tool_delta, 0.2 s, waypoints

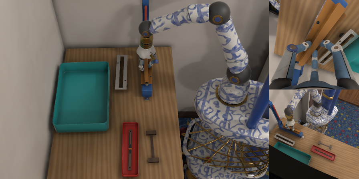R 32 1352 1160, -1 100 0, -100 -1 -1, 26, tips 0 -17 148, 19 14 150, -18 13 149. Camera 1448, -1 80 60, 100 2 0

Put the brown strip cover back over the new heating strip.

R500500501501499501485t500509496i499495499m502494499
